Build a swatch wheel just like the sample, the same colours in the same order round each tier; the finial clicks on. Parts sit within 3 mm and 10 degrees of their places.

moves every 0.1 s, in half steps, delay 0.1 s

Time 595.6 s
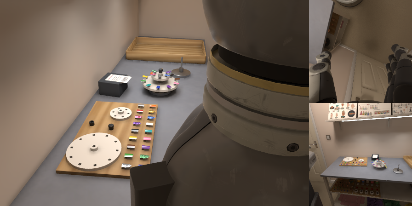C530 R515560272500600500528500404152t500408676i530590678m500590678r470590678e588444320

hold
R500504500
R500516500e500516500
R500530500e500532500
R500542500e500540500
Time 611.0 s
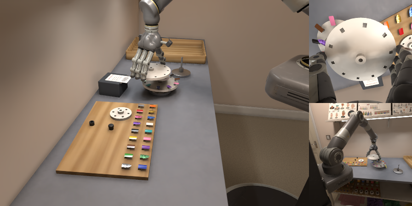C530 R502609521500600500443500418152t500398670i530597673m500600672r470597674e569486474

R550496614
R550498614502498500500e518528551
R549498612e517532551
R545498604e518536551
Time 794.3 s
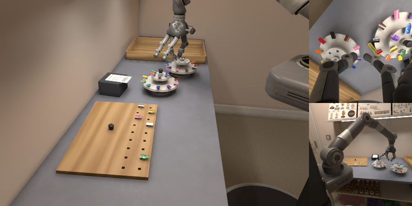C530 R530606556500600501421501438015t500480676i530625657m500518678r470624657e572489480

R451506390498524502500e473472429
R451506390498524502500e475476429
R451506388498524502500e479480433
R451506390498524502500e483482435
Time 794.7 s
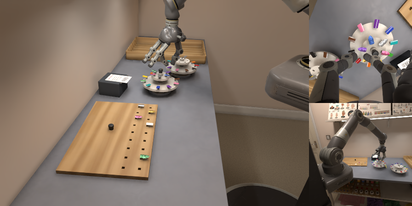C530 R519608531499600500411499455015t500480676i530625657m500518678r470624657e567483464

R451508392498524502500e483486435
R453510390496524502500e483490435
R453516390498522504500
R451522392498522504500
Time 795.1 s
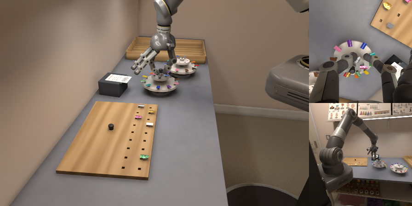C530 R509610509497600499405497470015t500480676i530625657m500518678r470624657e564481453

R453530394498524502500
R453536396498524502500
R455542396500522504500e475522435
R455544398500522504500e475528431
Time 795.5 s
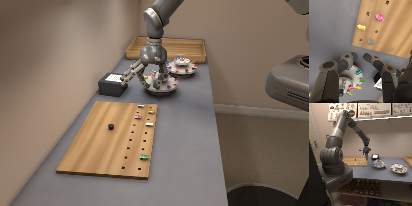C530 R497618482494600500401494490015t500480676i530625656m500518678r470624657e558484435

R457544400500520504500e477530437
R459544408500520504500e479530443
R469534429500516502500e484526455
R478522451498510502500e491518470
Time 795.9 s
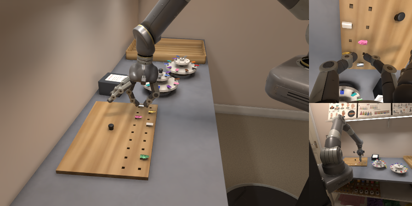C530 R488628463493600501400492505015t500480676i530625656m500518678r470624657e553491422

R491512476
R498504494
hold
hold
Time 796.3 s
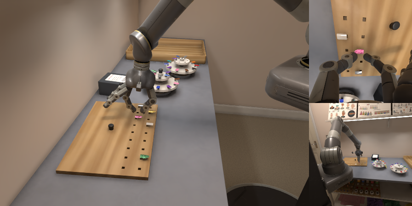C530 R487629459492600500401492507015t500480676i530625656m500518678r470624657e552492420

R500510500
R502522500
R500524500
R500516500t500504500m500496500
